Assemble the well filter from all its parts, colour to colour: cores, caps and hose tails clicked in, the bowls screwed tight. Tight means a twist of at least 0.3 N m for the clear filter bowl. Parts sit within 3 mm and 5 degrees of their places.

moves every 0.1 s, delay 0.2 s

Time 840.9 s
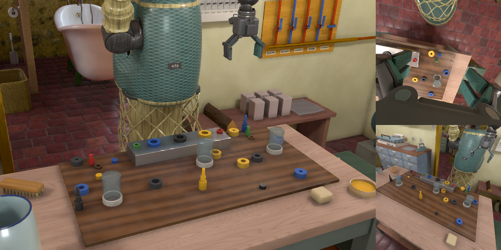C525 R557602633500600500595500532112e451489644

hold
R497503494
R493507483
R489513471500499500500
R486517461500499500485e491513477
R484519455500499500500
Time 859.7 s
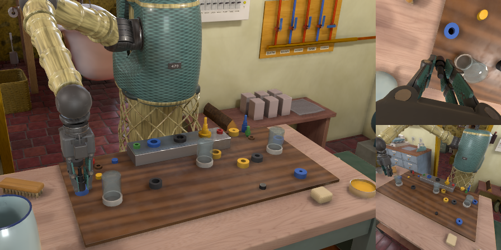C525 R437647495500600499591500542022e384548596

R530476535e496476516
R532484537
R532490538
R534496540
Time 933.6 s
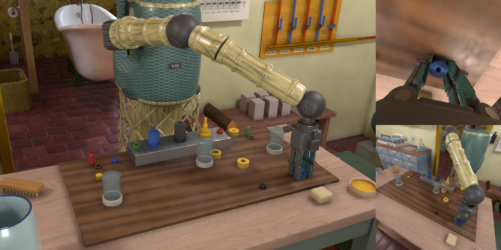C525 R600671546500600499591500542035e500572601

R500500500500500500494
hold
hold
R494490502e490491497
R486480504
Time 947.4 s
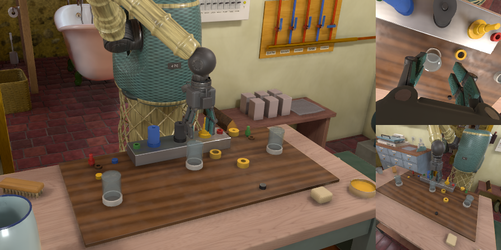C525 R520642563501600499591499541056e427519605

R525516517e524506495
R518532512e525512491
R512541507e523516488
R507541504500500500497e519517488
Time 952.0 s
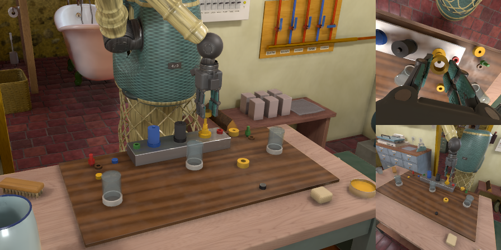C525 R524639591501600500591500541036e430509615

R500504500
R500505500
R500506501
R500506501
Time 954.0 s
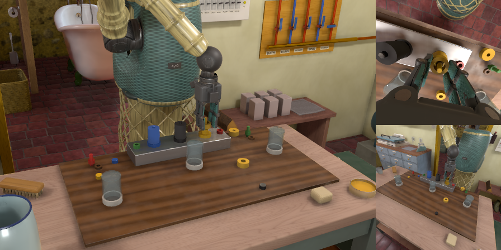C525 R524651591501600500591500542036e436513611

R500505501e503502498
R500505500e503502498
R500505500e503502498
R500505500e503502499
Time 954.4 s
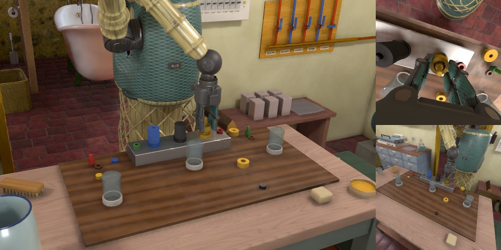C525 R524654591501600500591500541036e437514610

R500505501e503502499
R501505501e503502498
R501505500e503502498
Re501502499
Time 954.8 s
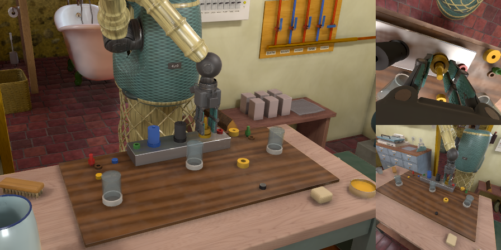C525 R524656591501600499591500542036e439514609

hold
hold
hold
R500500500
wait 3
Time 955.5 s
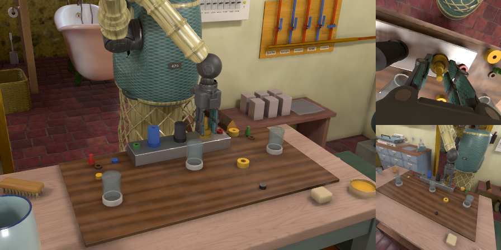C525 R524656591501600500591500542036e439515609

R500500500500500500515
hold
hold
hold
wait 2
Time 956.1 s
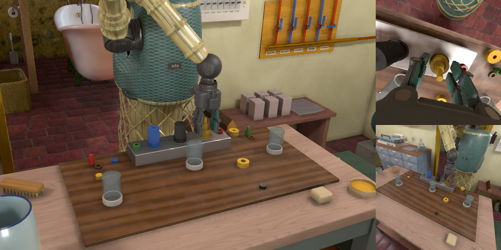C525 R524656591501600500591500542051e439515609

R500489500
R501479500
R506477495
R512481488
R522489476e508510491
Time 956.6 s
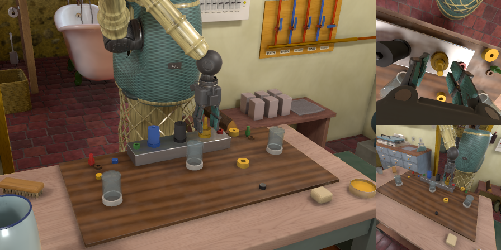C525 R525649591501600499591499542051e437512611

R530496467500500500503e517518485
R534503464e525522483
R535507464e528525483
R534512465e529527483
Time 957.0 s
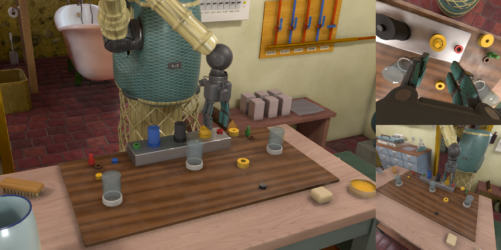C525 R537647578500600500591500542054e443519606

R531517465e529529483
R526525471e528529485
R520530479499500500500e524528487
R512528488
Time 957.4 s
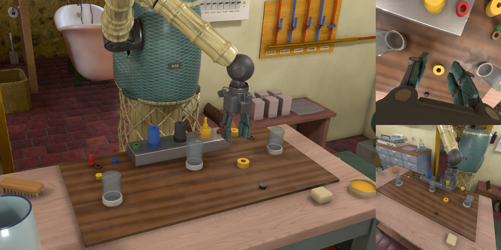C525 R550652565500600500591500541054e456532599

R505522495
R501512499
hold
hold
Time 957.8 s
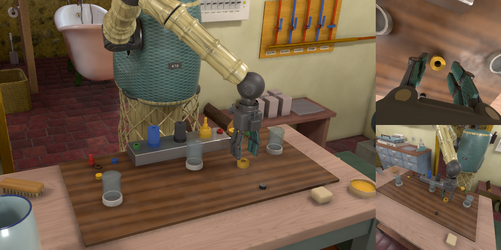C525 R555664561500600500591500542054e462539597

R500507500
R500515500
R500517500
R500513500
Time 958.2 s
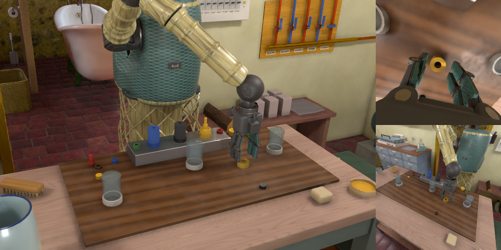C525 R555667561500600499591500542054e463540596

hold
R500501501
R500500501500500500476
hold
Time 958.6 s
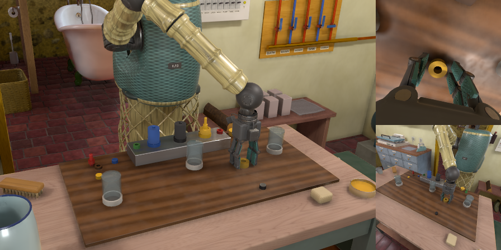C525 R555670561500600499591500541054e464542596

R500500500
hold
hold
R500500500500500500494
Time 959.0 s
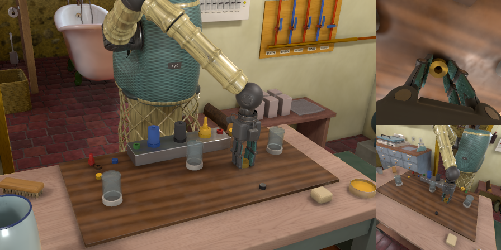C525 R555670561500600500591500542035e464542596

hold
hold
R494492506e491493502
R488483514e484483506
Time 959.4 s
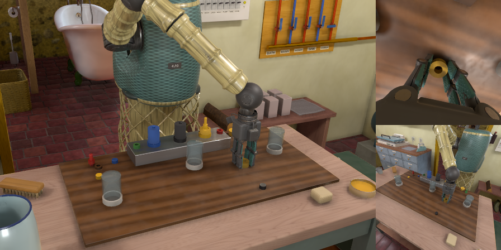C525 R555670561500600500591500542035e464542596

R481473521e479472511
R477467526e474466515
R476465529e471466517
R475464529
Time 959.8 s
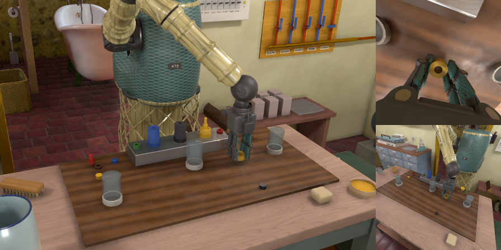C525 R547660569501600499591500542035e455530600

R474464529
R474465529
R474467530e467474521
R474471530e467477520
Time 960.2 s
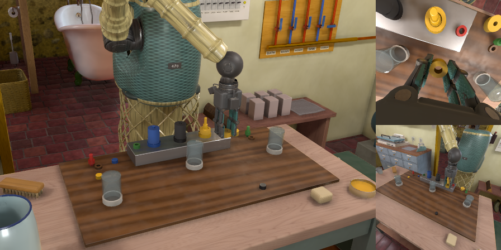C525 R537646580501600499591500542035e442515609

R477480526e474482517
R482491521
R489505513
R495513506
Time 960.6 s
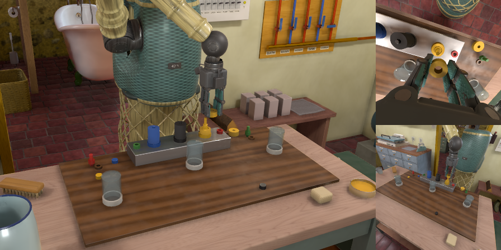C525 R525636591501600499591500542035e430507616

R498511502
hold
hold
hold
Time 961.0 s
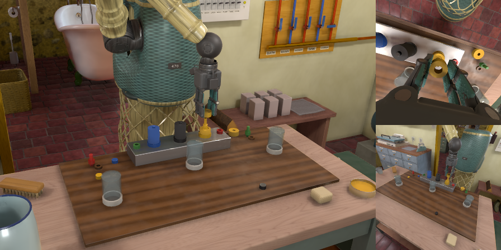C525 R523640594500600500591500541035e431507616

R501500500
R501501499
R501503499
R500504500
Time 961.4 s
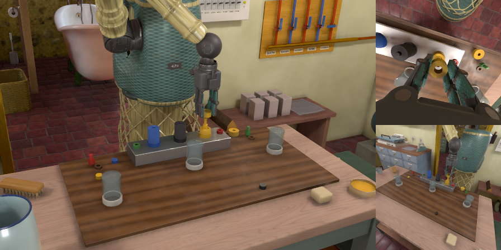C525 R523640594500600499591500541035e431507616

R500505500
R500505500
R500505500
R501505501
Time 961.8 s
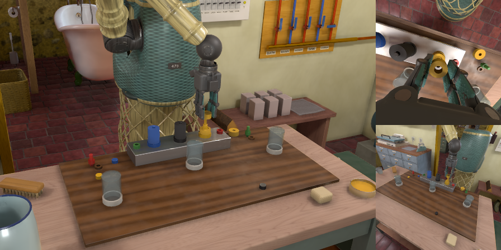C525 R523642593500600500591500541035e432508615

R501506501
R500505500e500504496
R500505500
R500505500
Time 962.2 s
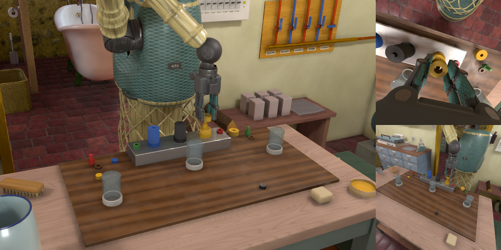C525 R523645593500600499591500542035e433509614

R500505500
R500505501
R500506501
R500506500
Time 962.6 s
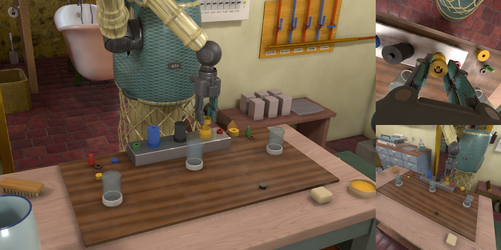C525 R523647593500600499591500541035e434510613

R500505500
R500506500
R500506500
R500505500
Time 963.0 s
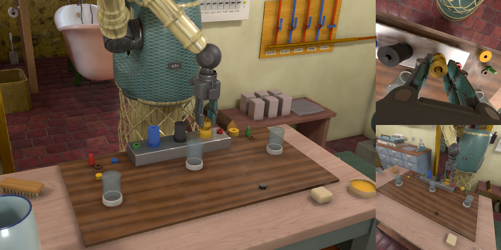C525 R523650593500600500591500541035e436511613

R501505501
R501505501
R500504500
hold
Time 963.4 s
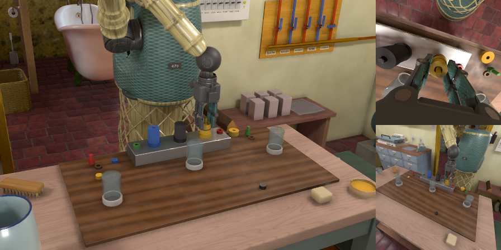C525 R523652593500600499591500542035e437512612

hold
R500500500
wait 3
R500500500500500500516
hold
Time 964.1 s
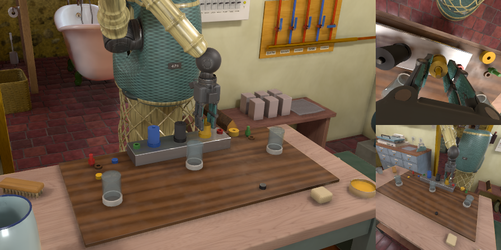C525 R523652593500600499591500542035e437512612

hold
hold
hold
hold
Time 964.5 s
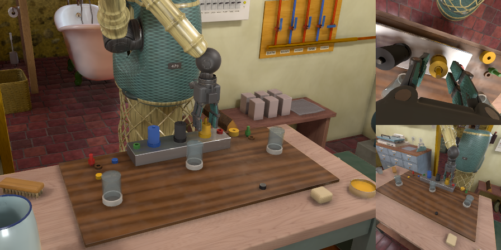C525 R523652593500600499591500541051e437512612

R501488501
R502475501
R504466504500498499500e485489510
R509465509500497500500e488490510
R520478516500496500500
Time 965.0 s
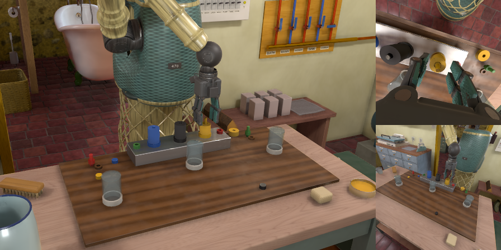C525 R524643594501600499590499543051e433508615

R530495524500496500503
R535511528500496500500
R537522530500496500500e543506498
R535529529500496500500e546511496
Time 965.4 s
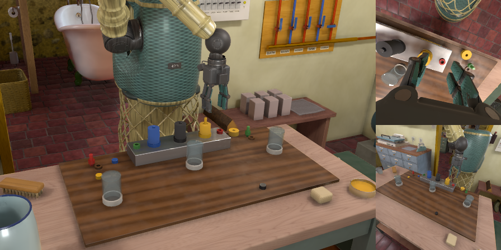C525 R535639604501600499588500548054e442505619

R533533527500495500500e547513497
R529535524500495500500
R523535521500496499500
R514531513501497499500
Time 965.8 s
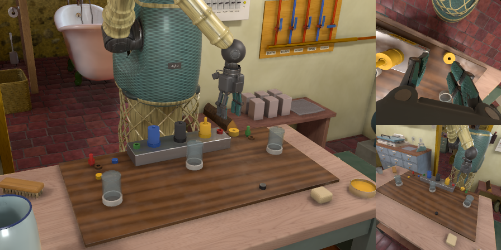C525 R550655618500600499584501555054e463511619

R506524506
R502513502500499499500
hold
hold
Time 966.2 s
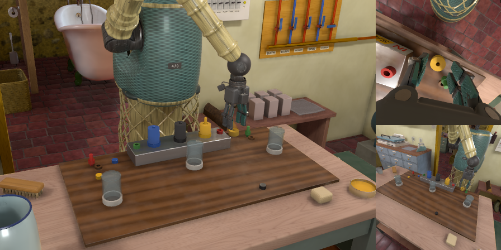C525 R553664621501600500582499557054e473516618

hold
R500508499e504505497
R499516500e508509495
R500516500500500501500
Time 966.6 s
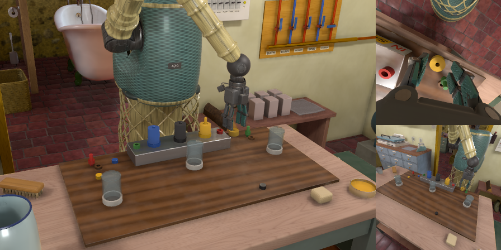C525 R553665621501600499582499557054e473516618

R500512500
R500507500
hold
hold
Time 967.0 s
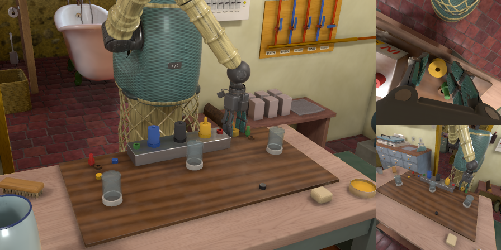C525 R553671621500600500582500557054e477519617

R500499500500500500477
hold
hold
hold
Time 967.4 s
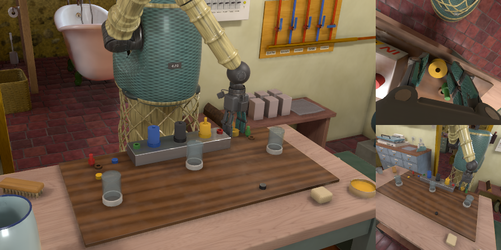C525 R553671621500600500582500557040e477519617

hold
hold
R500489500500500500494
R499477500
R493466496500502500500e473484503
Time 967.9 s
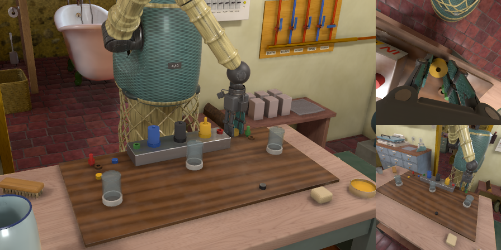C525 R553669620500600500582500557035e476518617

R487461490500504500500e464483502
R480461483500504500500e458483502
R473467478501504500500e456486501
R469471475501505500500e455489500
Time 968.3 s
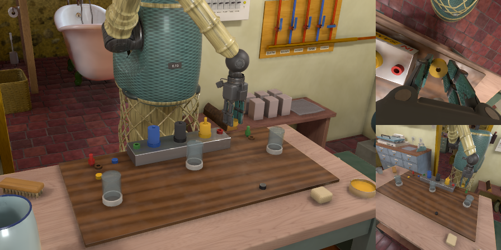C525 R549655617501600499584500554035e461510618

R468473473500505500500e456491500
R467476473500505501500e458493501
R467479473500505501500e461496502
R471486475500504501500e468498501
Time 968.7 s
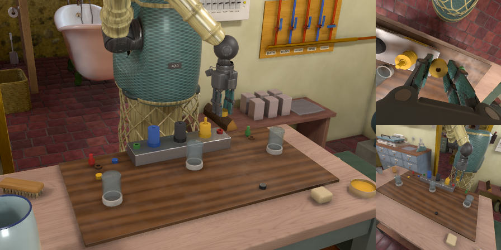C525 R536642605501600500588499547035e441506617

R476494480500503500500e477500499
R485504487499502500500e490502498
R493511493
R498509498
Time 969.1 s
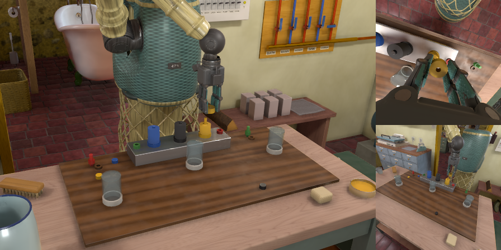C525 R523637594501600500591499542035e430507617

hold
hold
hold
hold
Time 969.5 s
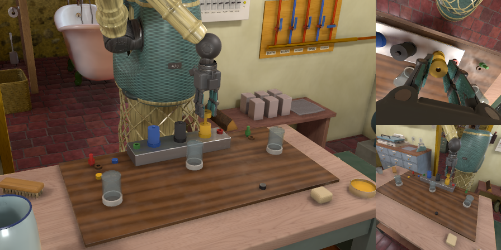C525 R523640594501600499591499542035e430507616

R501501499
R500503499
R500504500
R500505500
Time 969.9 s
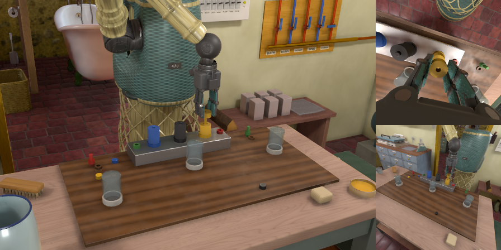C525 R523640593501600499591499542035e431507616

R500505500
R501505501
R501506501
R500506500
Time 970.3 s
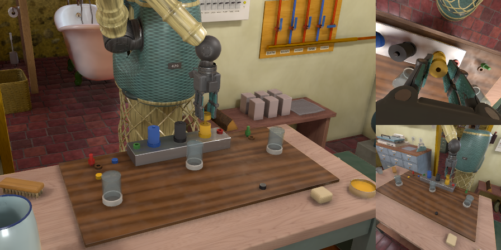C525 R523643593501600499591499542035e432508615

R500505500
R500505500
R500505500
R500505500
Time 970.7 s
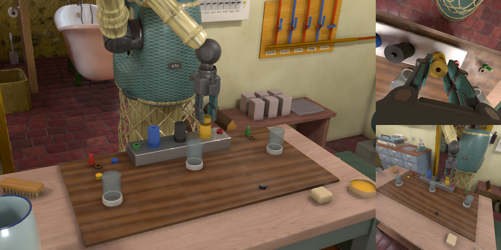C525 R523645593501600499591499542035e434509614

R500505501
R500505501e501504496
hold
hold
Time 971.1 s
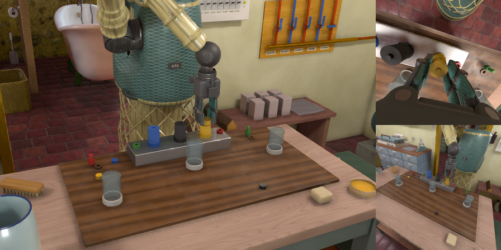C525 R523647593501600499591499542035e435510614

hold
R500502500500501500516
hold
hold
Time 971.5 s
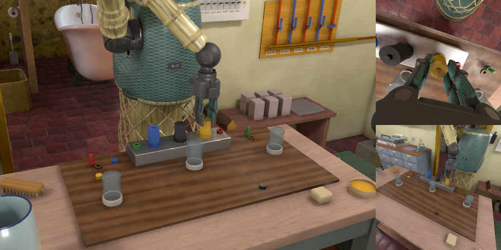C525 R523648593501600499591500542035e435510613

hold
hold
hold
R500488500
